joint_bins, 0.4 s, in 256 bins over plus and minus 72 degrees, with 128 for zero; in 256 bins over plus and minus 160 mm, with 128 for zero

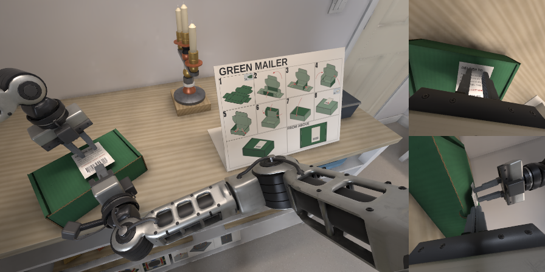R joints 49 -1 -102 89 -37 -71 7, 430 180 87, 89 45 -11, 10 5 99, 0. L joints 68 46 -71 88 78 -85 72, 509 231 88, 7 -12 -99, 54 -83 14, 24. Torso joints 468. Base. Head -12 46. Camera 118 -17 482, 68 -14 -72, -21 -98 0

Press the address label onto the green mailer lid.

128 129 129 130 129 127 127 33 128 128 128 128 128 128 128 56 128 128 128 128 128 128
